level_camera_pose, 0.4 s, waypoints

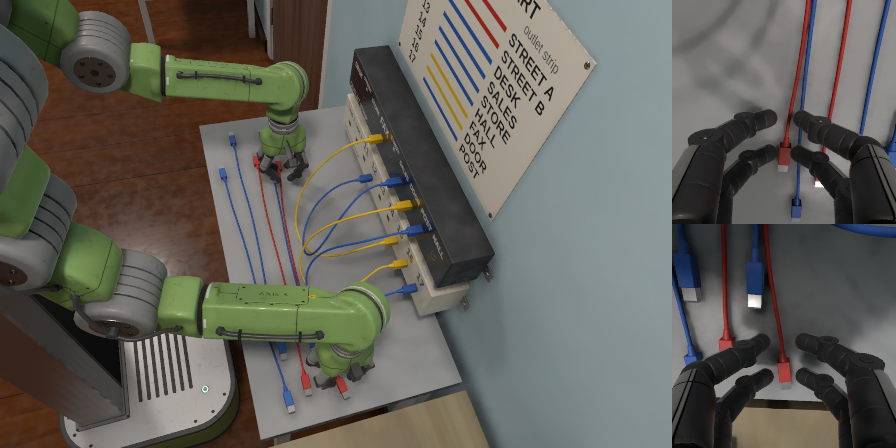R 90 893 263, 0 100 0, 94 0 35, 21, tips 19 -19 147, 18 18 146, -18 19 147, -18 -18 147. L -35 887 702, 0 100 0, -97 0 -26, 13, tips 18 15 146, 18 -14 146, -18 -14 146, -18 14 145. Base. Camera 925, 8 84 54, 100 -10 0
R523723316500600500594500535021t500500500i500500500m500500500r500500500 L491722425500600500403500474013t500500500i500500500m500500500r500500500 B500500500

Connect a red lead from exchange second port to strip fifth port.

R523728316500600500593500537022i500501500r500499500 L492726422500600500403500475002t500499501i500500501m500500501r500500501
